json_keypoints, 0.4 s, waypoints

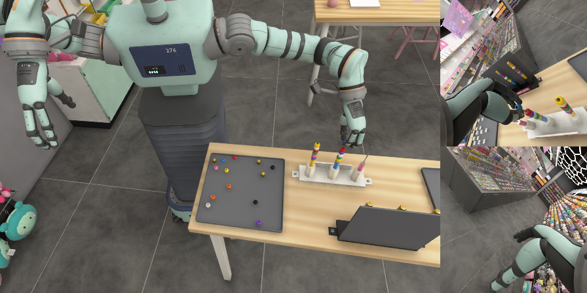R 527 -84 1250, 0 0 -100, 100 0 0, 81, tips 13 -10 103, 18 89 104, 3 90 105. L 386 521 992, 0 0 -100, -96 -29 0, 9, tips 12 -28 105, 20 -49 106, 6 -51 105. Base. Camera 866 248 1592, -62 -9 -78, -3 100 -9
{"right": {"points": [527.3, -84.1, 1370.4, 476.9, -83.8, 1250.5, 577.5, -83.8, 1250.4], "thumb": [12.6, -10.3, 103.3], "index": [17.8, 89.0, 104.3], "middle": [3.4, 89.6, 105.3]}, "left": {"points": [385.8, 521.1, 1112.3, 372.1, 517.2, 992.3, 399.7, 525.6, 992.3], "thumb": [12.1, -28.2, 104.6], "index": [20.5, -48.6, 105.7], "middle": [5.8, -50.6, 104.8]}, "base": [0.0, 0.0, 0.000]}

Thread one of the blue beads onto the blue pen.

{"right": {"points": [527.1, -84.0, 1370.6, 476.7, -83.8, 1250.6, 577.3, -83.7, 1250.5]}, "left": {"points": [385.5, 520.9, 1096.9, 376.0, 518.3, 976.9, 395.1, 524.1, 977.0], "thumb": [12.5, -30.9, 104.0], "index": [19.9, -47.0, 105.3], "middle": [5.8, -49.9, 104.5]}}
